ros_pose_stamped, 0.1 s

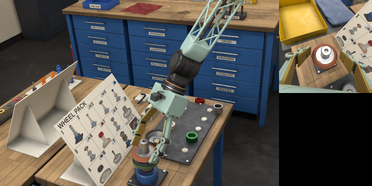R 771 510 136, 29 49 -82, 86 -50 0, 114. Camera 239 1397 977, 44 -74 -50, -88 -46 -9
pose: {position: {x: 0.7707, y: 0.5104, z: 0.1361}, orientation: {x: -0.827, y: -0.476, z: -0.259, w: 0.149}}
gripper: {position: 0.1142}

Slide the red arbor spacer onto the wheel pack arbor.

pose: {position: {x: 0.7696, y: 0.5079, z: 0.1421}, orientation: {x: -0.827, y: -0.476, z: -0.259, w: 0.149}}
